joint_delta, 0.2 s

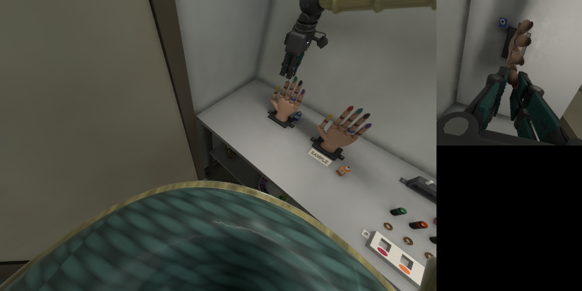R joints 124 18 58 88 -58 -74 -11, 795 16 1000, 3 -1 -100, -92 38 -3, 15. Torso joints 529. Camera 115 29 1366, 51 23 -83, 41 -91 0

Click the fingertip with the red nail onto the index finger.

R494505509502493495449485
